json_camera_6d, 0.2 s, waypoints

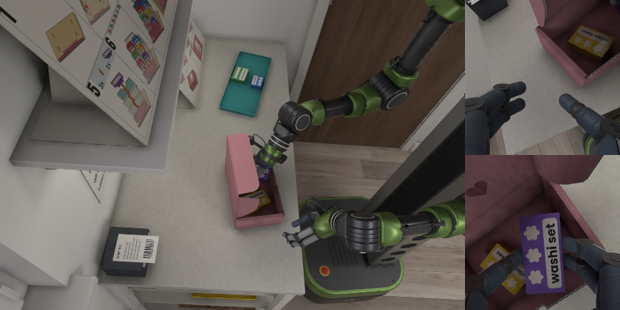R 76 49 1107, -34 47 81, 35 -74 57, 42, tips 0 -30 145, 12 30 146, -12 29 147. L 172 214 963, -69 34 64, 45 -49 74, 41, tips 0 29 146, 12 -28 147, -12 -29 147. Base. Camera 1823, 7 -55 -83
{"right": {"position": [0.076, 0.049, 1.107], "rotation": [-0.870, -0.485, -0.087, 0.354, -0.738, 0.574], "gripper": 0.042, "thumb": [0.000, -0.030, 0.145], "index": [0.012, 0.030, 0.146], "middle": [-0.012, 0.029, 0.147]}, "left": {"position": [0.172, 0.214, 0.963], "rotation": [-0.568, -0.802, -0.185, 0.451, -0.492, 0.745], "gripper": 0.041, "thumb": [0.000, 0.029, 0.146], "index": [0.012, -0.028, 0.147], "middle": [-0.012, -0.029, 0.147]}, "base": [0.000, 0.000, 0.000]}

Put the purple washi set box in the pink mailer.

{"right": {"position": [0.051, 0.075, 1.136], "rotation": [-0.883, -0.463, -0.076, 0.354, -0.764, 0.540], "gripper": 0.028, "thumb": [0.000, -0.021, 0.143], "index": [0.012, 0.021, 0.145], "middle": [-0.012, 0.020, 0.145]}, "left": {"position": [0.172, 0.214, 0.964], "rotation": [-0.573, -0.799, -0.184, 0.448, -0.493, 0.745], "gripper": 0.040, "thumb": [0.000, 0.029, 0.146], "index": [0.012, -0.028, 0.147], "middle": [-0.012, -0.029, 0.147]}, "base": [0.000, 0.000, 0.000]}
